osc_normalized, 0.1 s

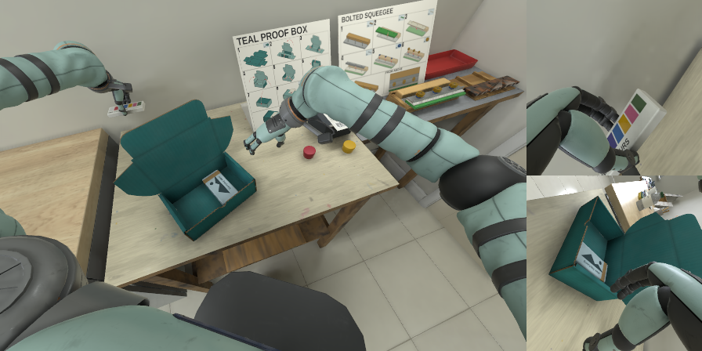R 472 118 127, 25 19 -95, -51 86 3, 62, tips 12 2 105, 18 77 106, 3 76 105. L 541 612 126, -10 18 -98, -88 -47 0, 35, tips 13 -14 105, 18 -62 105, 3 -62 106. Base. Head 15 48. Camera 141 23 503, 53 17 -83, 26 -97 -4

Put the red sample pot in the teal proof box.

[0.093, -0.096, 0.002, -0.009, 0.018, -0.103, -0.53, 0.000, 0.000, 0.000, 0.000, 0.000, 0.000, 0.000, 0.000, 0.000, 0.000, 0.000, 0.000, 0.000, 0.000, 0.000, 0.50, 0.000, 0.000, 0.000, 0.000, 0.000, 0.000, 0.000, 0.000, 0.000, 0.000, 0.000, 0.000, 0.000, 0.000]
